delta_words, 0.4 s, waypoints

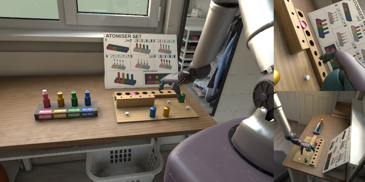R 184 419 768, 15 94 30, -69 -12 72, 96, tips 15 -11 123, 23 106 124, 6 104 126, -10 40 66, -21 39 59. Camera 479, 3 47 88, 100 -7 0

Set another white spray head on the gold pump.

R up 2 tipnear 1 tipleft 1 close 11t500513502i500489502m501493500r500500500l500500500
